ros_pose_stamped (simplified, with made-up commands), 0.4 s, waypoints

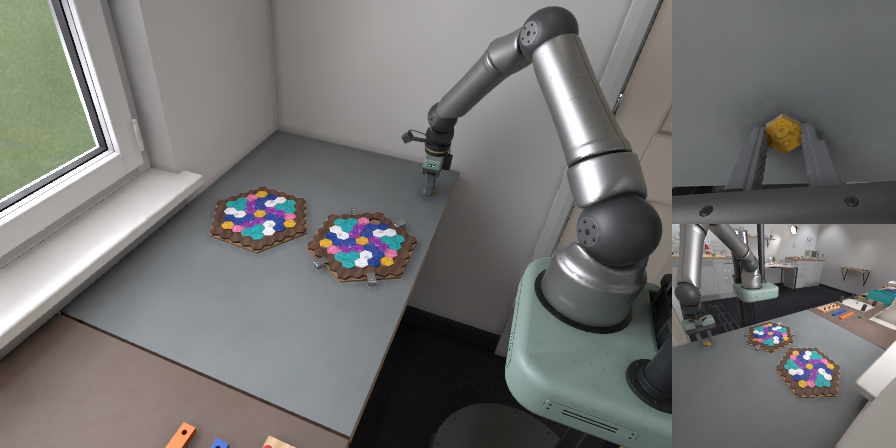R 410 -420 20, 0 0 -100, 6 -100 0, 28. Base. Camera 241 709 748, 30 -73 -62, -92 -40 3
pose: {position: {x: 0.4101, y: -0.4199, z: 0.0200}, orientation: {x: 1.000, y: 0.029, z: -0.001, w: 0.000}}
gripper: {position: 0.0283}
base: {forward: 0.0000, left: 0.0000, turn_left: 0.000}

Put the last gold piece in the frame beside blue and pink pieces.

pose: {position: {x: 0.4101, y: -0.4198, z: 0.0310}, orientation: {x: 1.000, y: 0.029, z: -0.001, w: 0.001}}
gripper: {position: 0.0193}
base: {forward: -0.0002, left: 0.0000, turn_left: 0.000}
